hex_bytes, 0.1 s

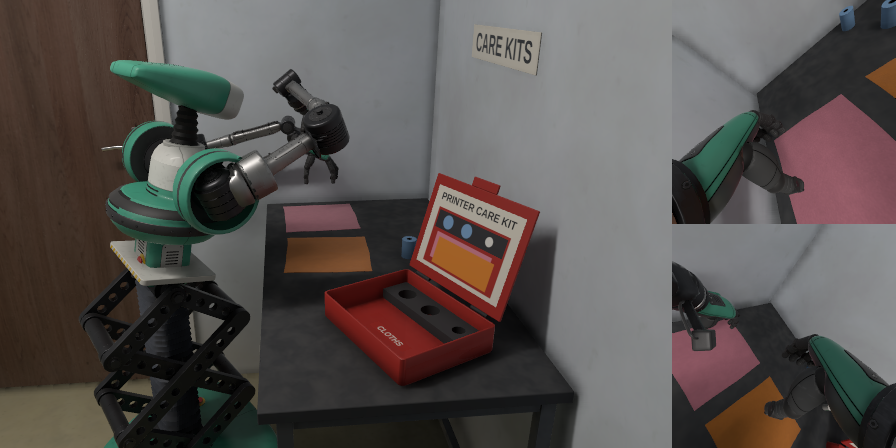R -59 414 1700, 0 100 0, 85 0 52, 76, tips 15 2 124, 21 92 126, 4 93 125, -12 93 122, -28 94 107. L -60 588 1894, 0 100 0, -99 0 -13, 79, tips 15 -1 125, 21 -93 126, 4 -96 126, -12 -93 122, -28 -95 107. Base. Camera 716, 0 37 93, 100 0 0

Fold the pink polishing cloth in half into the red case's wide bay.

83A84691D8047FC8364D280083F7FF8007E78008008008008008008008008008007B57F78348008008004337FF8437F98007F17F5800800800800800800800800800800800800
